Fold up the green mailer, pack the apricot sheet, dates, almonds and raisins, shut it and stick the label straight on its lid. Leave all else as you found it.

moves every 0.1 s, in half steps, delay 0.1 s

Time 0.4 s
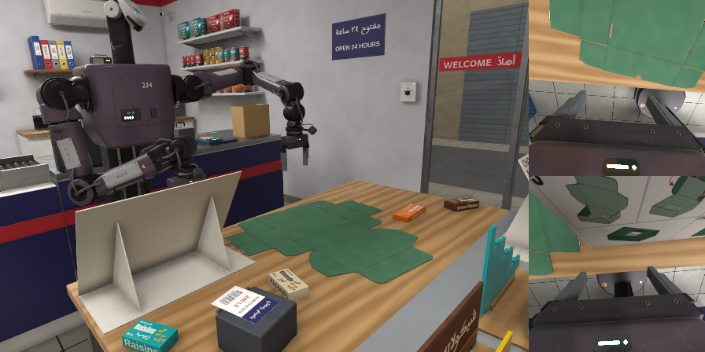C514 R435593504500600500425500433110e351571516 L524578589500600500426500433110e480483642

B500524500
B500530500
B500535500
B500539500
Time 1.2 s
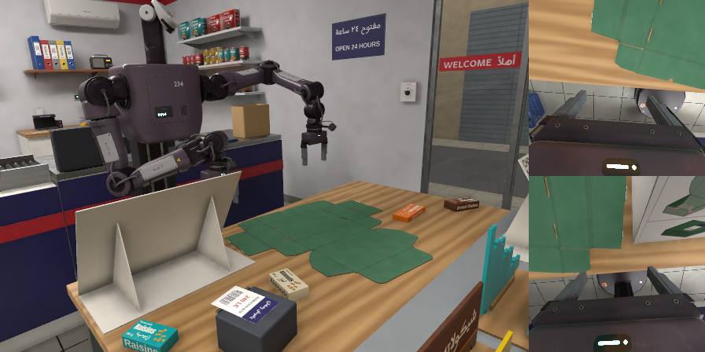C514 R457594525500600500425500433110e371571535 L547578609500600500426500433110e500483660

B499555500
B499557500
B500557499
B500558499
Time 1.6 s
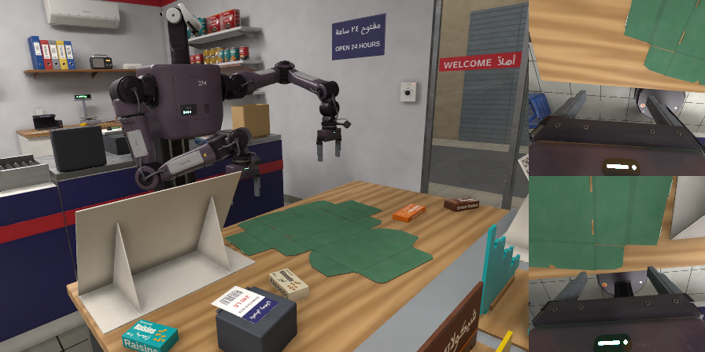C514 R478594544500600500425500433110e394571556 L568578628500600500426500433110e523483681

B500557500
B500556500
B500554500
B500553500
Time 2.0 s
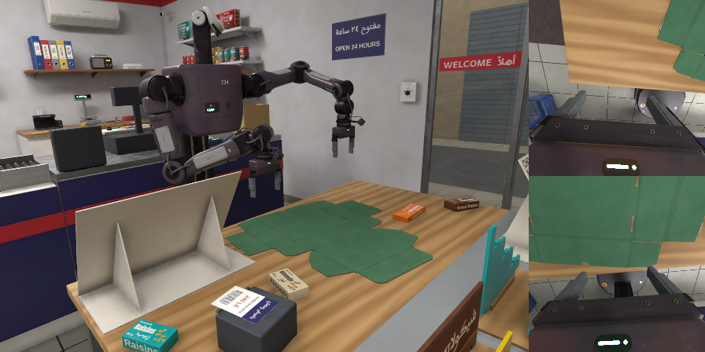C514 R495594559500600500425500433110e408571568 L584579643500600500425500433110e537483694

B500550500
B500546500
B500543500
B500538500
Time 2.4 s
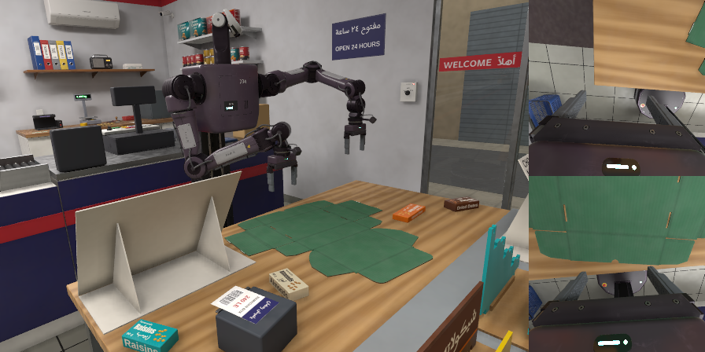C514 R513594575500600500425500433110e428571586 L602579659500600500426500433110e558483712

B500533500
B500528500
B500523500
B499517500
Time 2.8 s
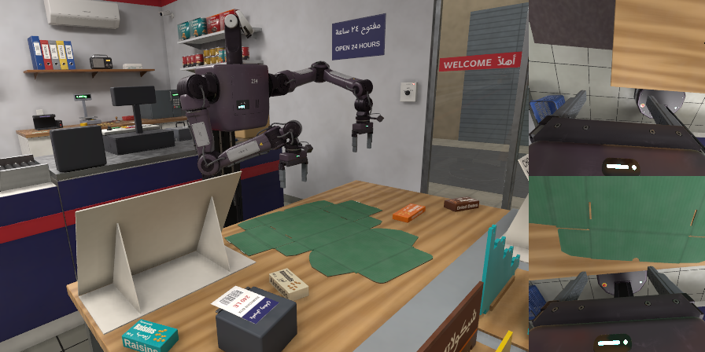C514 R522594582500600500425500433110e436571593 L611579667500600500425500433110e565483719

B499511500
R496498499 B500506500
hold
hold
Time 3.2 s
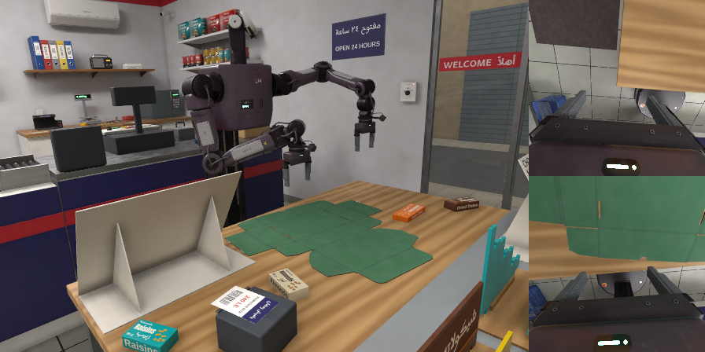C514 R525593585500600500425500433110e440571597 L614578670500600500426500433110e569483723

hold
hold
hold
hold
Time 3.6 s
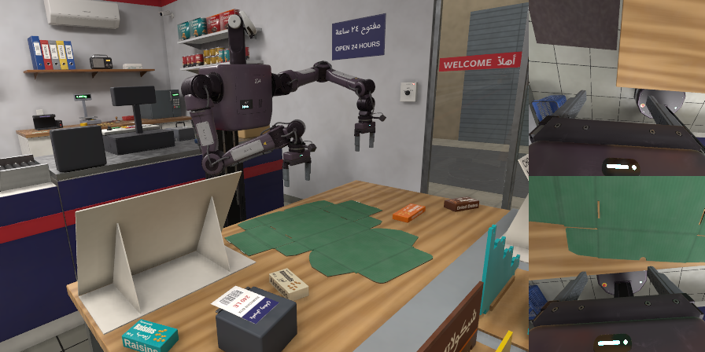C514 R525594585500600500425500433110e440571597 L614579670500600500425500433110e569483722

hold
hold
hold
R503494501497498499500
R513488502494496494500
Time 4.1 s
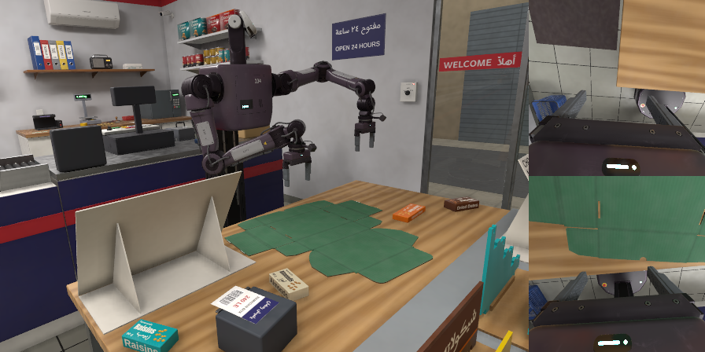C514 R525593585500600499426500433110e441571597 L614578670500600500426500433110e569483722

R525478500488492489500
R537466503483488484500
R547456508479486479500 L496498501
R555448514476482476500e529488466
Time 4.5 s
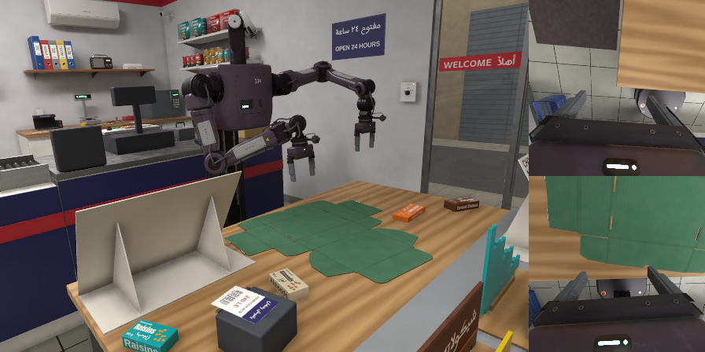C514 R533586586512598487432499427110e444570591 L614579670500600500426500433110e569483723

R560442523470476472500e534484460
R562436537469472468500e535480451
R559436547468468466500e537474444
R552440559468464466500e538468442
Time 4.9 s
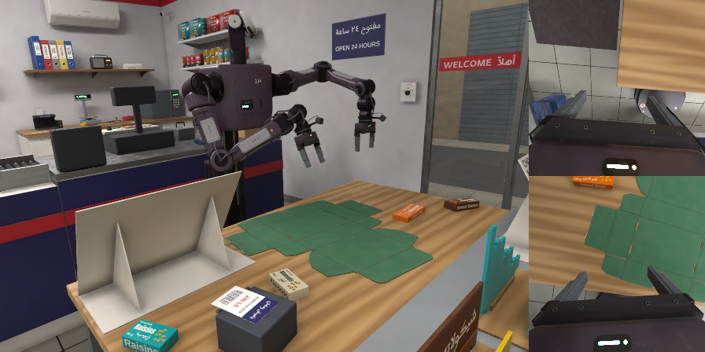C514 R547573594538587470447493415110e451565580 L614579670500600500426500433110e569483723

R538452570469460468500e539460438
R524466578470456472500e539454436
R508488579470452478500e537448436
R490510574472450484500e533442437
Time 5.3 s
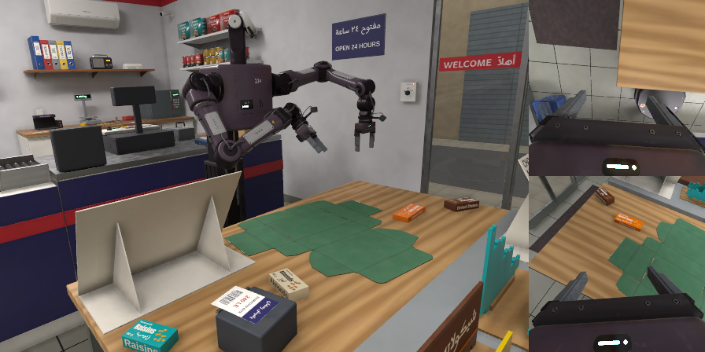C514 R554566608563571467471482406110e458558569 L614579670500600500426500433110e569483723

R472534559472450492500e529436439
R456558539473452500500e526432442
R441570520475454508500e523428445
R427570508479456515500e519426452
